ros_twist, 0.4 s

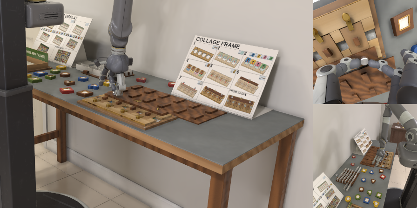R 315 -221 38, 7 10 -99, 55 82 12, 18, tips 0 -22 157, 30 106 170, 0 19 160, -30 109 169. Base. Camera -1017 -1186 539, 82 47 -32, 51 -86 6

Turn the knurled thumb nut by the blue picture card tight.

twist: {linear: {x: 0.003, y: -0.003, z: 0.000}, angular: {x: 0.02, y: 0.00, z: -2.07}}
gripper: {position: 0.004}
thumb: {thumb_x: 0.000, thumb_y: 0.000, thumb_z: 0.000}
index: {index_x: 0.000, index_y: 0.000, index_z: 0.000}
middle: {middle_x: 0.000, middle_y: 0.000, middle_z: 0.000}
ring: {ring_x: 0.000, ring_y: 0.000, ring_z: 0.000}
cmd_vel: {linear: {x: 0.000, y: 0.000}, angular: {z: 0.000}}
